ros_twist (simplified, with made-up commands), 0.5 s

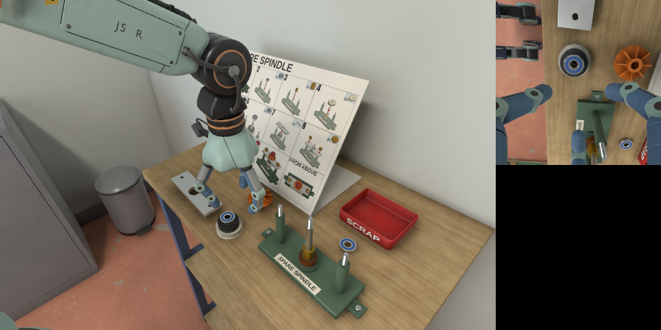R 401 -55 112, -1 0 -100, 90 -43 -1, 67, tips 0 -41 146, 36 21 147, -36 21 146. Base. Camera 183 -404 486, 47 65 -59, 77 -63 -9

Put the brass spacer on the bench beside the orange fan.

twist: {linear: {x: 0.058, y: -0.205, z: 0.085}, angular: {x: 0.01, y: -0.01, z: 0.59}}
gripper: {position: 0.067}
thumb: {thumb_x: 0.000, thumb_y: 0.000, thumb_z: 0.000}
index: {index_x: 0.000, index_y: 0.000, index_z: 0.000}
middle: {middle_x: 0.000, middle_y: 0.000, middle_z: 0.000}
cmd_vel: {linear: {x: 0.000, y: 0.000}, angular: {z: 0.000}}
